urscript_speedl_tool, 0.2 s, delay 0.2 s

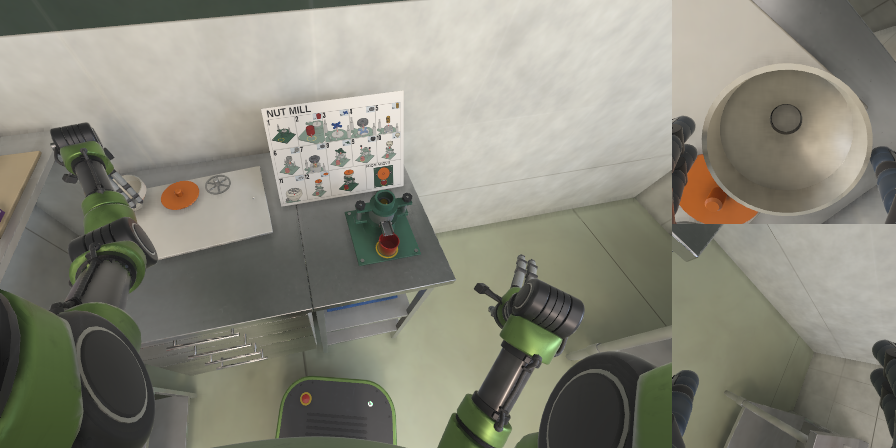R 415 670 257, 42 62 66, 33 -78 52, 126, tips 0 -75 146, 12 74 147, -12 74 147. L -645 685 571, 0 100 0, -77 0 64, 126, tips 0 75 145, 12 -74 147, -12 -74 147. Base. Camera 778, 0 84 55, 100 0 0

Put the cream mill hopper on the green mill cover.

speedl(in_tool([0.000, 0.000, 0.000, 0.00, 0.00, 0.00]), a=5) # right
rq_move(0) # right
set_thumb([0.000, 0.000, 0.000]) # right
set_index([0.000, 0.000, 0.000]) # right
set_middle([0.000, 0.000, 0.000]) # right
speedl(in_tool([0.000, 0.000, 0.000, 0.00, 0.00, 0.00]), a=5) # left
rq_move(8) # left
set_thumb([0.000, -0.031, 0.001]) # left
set_index([0.000, 0.024, -0.001]) # left
set_middle([0.000, 0.024, -0.001]) # left
set_base([0.000, 0.000, 0.00])
